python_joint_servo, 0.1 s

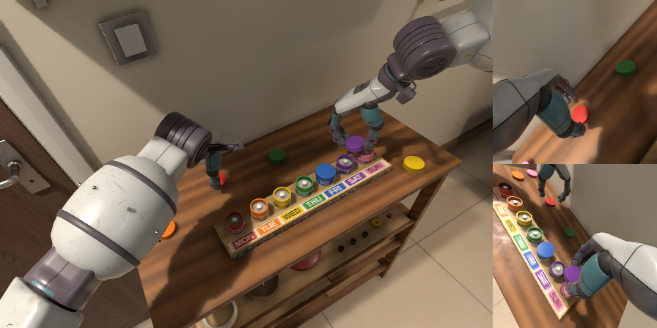R joints 147 58 -107 128 -100 63 -137, 623 -150 100, -15 -9 -99, 86 49 -17, 41, tips 21 28 153, 30 90 155, 5 88 154. L joints 113 56 -77 113 62 -65 39, 766 185 46, 0 0 -100, -94 35 0, 63, tips 21 -16 153, 29 -99 154, 6 -99 154. Torso joints 283. Camera 245 283 609, 65 -23 -73, -45 -89 -11
right.servo_j([2.563, 1.010, -1.871, 2.229, -1.739, 1.104, -2.385])
right.gripper.move(0.041)
right.move_thumb(0.021, 0.028, 0.153)
right.move_index(0.030, 0.090, 0.155)
right.move_middle(0.005, 0.088, 0.154)
left.servo_j([1.980, 0.979, -1.342, 1.972, 1.083, -1.142, 0.689])
left.gripper.move(0.063)
left.move_thumb(0.021, -0.016, 0.153)
left.move_index(0.029, -0.099, 0.154)
left.move_middle(0.006, -0.099, 0.154)
torso.move(0.283)

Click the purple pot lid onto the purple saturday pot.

right.servo_j([2.565, 0.935, -1.868, 2.226, -1.731, 1.114, -2.324])
right.gripper.move(0.026)
right.move_thumb(0.023, 0.046, 0.149)
right.move_index(0.030, 0.077, 0.152)
right.move_middle(0.006, 0.082, 0.153)
left.servo_j([1.980, 0.979, -1.342, 1.974, 1.080, -1.142, 0.692])
left.move_thumb(0.022, -0.015, 0.153)
